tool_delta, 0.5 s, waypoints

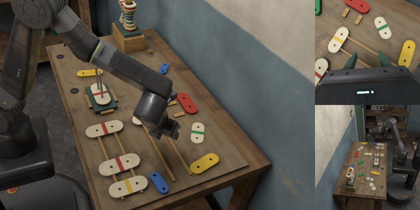R 59 740 691, 26 86 45, 86 1 -51, 62. Camera 823, 3 67 74, 100 -4 0

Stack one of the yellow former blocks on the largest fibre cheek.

R471644500474500540497
